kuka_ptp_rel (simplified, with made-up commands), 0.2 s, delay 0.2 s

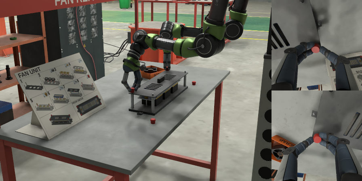R joints -10 4 89 -39 -86 -100, 512 -215 116, 0 0 -100, -34 94 0, 13, tips 0 -16 144, 12 15 146, -12 14 146. L joints -10 4 89 -39 -86 -100, 510 218 116, 0 0 -100, 34 94 0, 13, tips 0 15 144, 12 -15 146, -12 -16 146. Torso joints 836. Base. Camera -261 1616 647, 45 -83 -32, -88 -47 -1

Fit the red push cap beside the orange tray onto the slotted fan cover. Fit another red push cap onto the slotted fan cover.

R: PTP_REL {A1 0.02, A2 0.17, A3 -0.69, A4 -0.02, A5 0.37, A6 0.29}
R: GRIP(0.0)
L: PTP_REL {A1 0.08, A2 0.22, A3 -0.65, A4 0.00, A5 0.35, A6 0.19}
L: GRIP(0.0)
